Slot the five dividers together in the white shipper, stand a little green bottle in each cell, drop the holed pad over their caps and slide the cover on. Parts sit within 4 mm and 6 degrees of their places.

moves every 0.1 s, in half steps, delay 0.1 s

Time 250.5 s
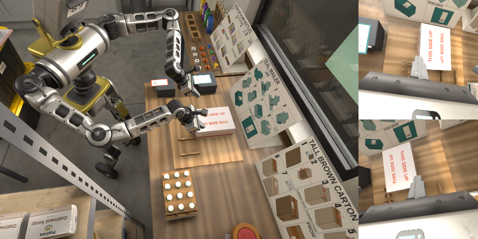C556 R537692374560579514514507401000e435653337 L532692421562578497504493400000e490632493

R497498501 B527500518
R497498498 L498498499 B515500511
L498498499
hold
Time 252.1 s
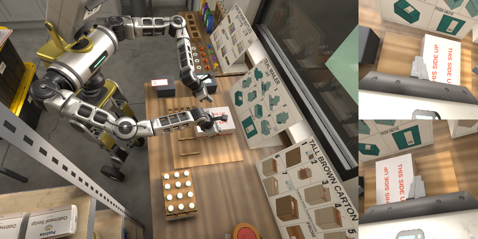C556 R556704377559578518521507402000e455655346 L549704423562578501510493401000e498639489

hold
hold
R498530499500498500500 L498528499499498502500
R497556501 L497554498
R496554502 L498554499e501520487
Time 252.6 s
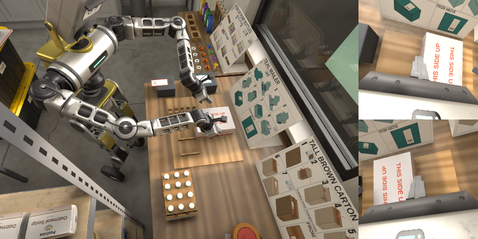C556 R556708376559579518521507403000e454656347 L548708423562579501511493401000e498640488

R499536502 L500536500
R498530499 L500528500
R499528502 L498528499
R500516507 L500516493
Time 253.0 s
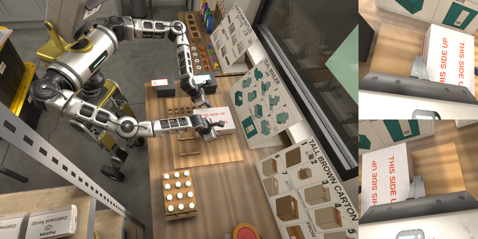C556 R556717377559578519521507403000e454660350 L548717423562579501511493401000e498644486

R499504513 L503504488
R497500512 L503500488
R497500512 L502500489
R498500511 L502500489
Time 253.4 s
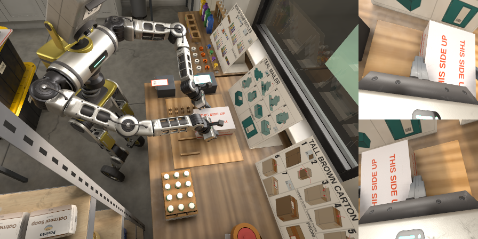C556 R555718379559578518521507403000e454661352 L549718420562579501511493401000e499646484

R499500513 L501500487
R498500515
hold
hold
R498492515 L498492487
